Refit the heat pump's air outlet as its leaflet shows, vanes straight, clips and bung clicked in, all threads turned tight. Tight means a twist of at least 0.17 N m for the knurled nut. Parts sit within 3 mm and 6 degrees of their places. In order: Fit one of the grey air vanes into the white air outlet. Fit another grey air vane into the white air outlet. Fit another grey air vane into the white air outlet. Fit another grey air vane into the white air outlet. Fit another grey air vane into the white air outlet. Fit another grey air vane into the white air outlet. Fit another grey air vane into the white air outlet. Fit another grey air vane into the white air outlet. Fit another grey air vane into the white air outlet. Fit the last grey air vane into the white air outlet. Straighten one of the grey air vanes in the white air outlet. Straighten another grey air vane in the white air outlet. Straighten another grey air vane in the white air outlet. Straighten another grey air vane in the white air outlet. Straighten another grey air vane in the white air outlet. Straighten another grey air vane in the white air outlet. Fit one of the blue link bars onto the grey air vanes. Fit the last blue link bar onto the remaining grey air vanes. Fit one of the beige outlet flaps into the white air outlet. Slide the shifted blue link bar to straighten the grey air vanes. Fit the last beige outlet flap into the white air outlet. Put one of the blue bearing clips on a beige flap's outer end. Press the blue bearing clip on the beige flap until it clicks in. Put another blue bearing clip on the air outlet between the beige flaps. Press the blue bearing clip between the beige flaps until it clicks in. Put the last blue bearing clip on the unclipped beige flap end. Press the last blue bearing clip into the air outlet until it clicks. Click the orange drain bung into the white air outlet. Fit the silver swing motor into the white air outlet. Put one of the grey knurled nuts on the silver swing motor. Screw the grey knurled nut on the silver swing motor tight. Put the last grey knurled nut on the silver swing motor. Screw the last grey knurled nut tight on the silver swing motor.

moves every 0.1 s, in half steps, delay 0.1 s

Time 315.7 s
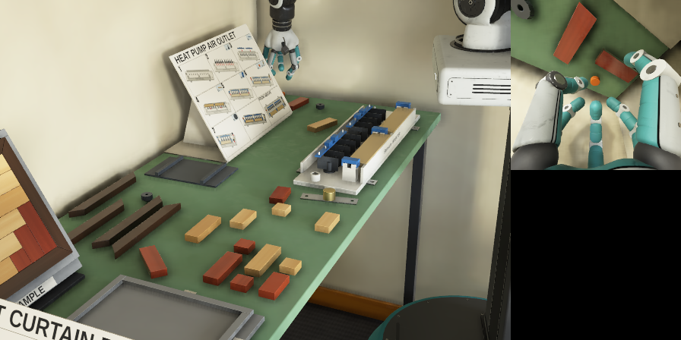C524 R517652785498599517436486575024t500467646i573476647m516521647r500500626l474492646e576542705

Ri504499499r501498497
R503496496i504499499r501498497
Ri504499499r501498497
Ri504499499r501498497
Ri504499499r501498497
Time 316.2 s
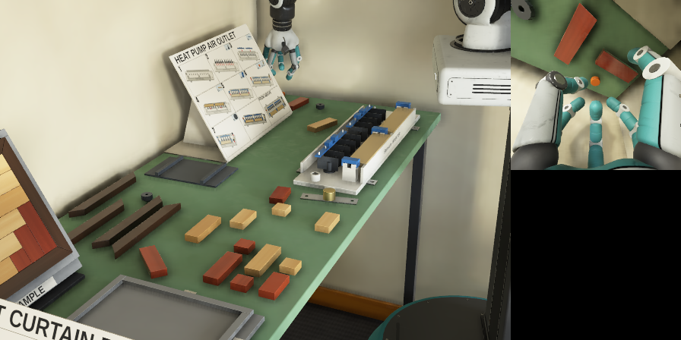C524 R517652785498599517436486575026t500467646i579474645m516521647r502497622l474492646e576542705

Ri504499499r501498497
Ri504499498r501498497
Ri504499498r501498497
Ri504499498r502498497
Ri504499498r502498497
Ri504498498r502498497
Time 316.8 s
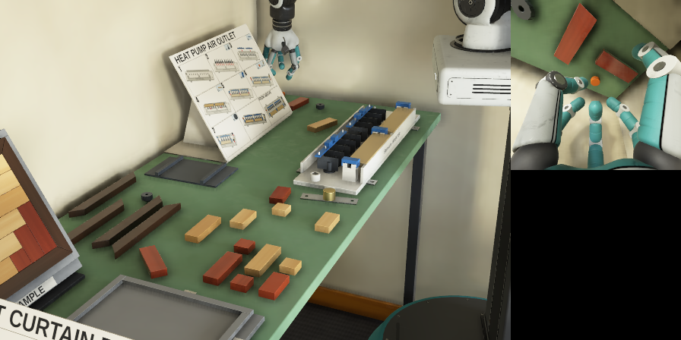C524 R517652785498599517436486575028t500467646i584473643m516521647r504494617l474492646e576542705

Ri504498498r501498497
Ri504499498r501498497
Ri504499498r501498497
Ri504499498r501498497
Ri504499498r501499497
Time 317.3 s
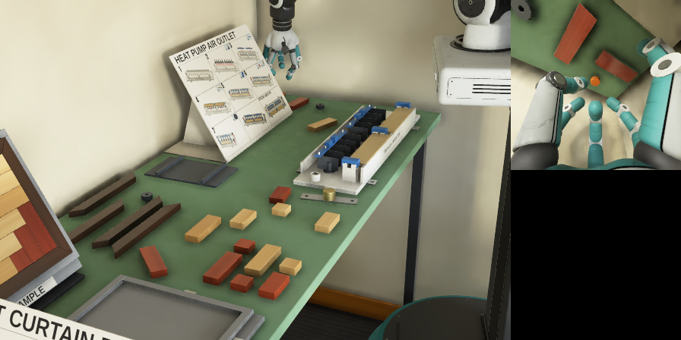C524 R517652785498599517436486575030t500467646i589471640m516521647r506492614l474492646e576542705

Ri504499498r501499497
Ri504499498r501499497
Rr501499497
Ri502499499r501499497
Ri502499499r501499497
Rr501499497
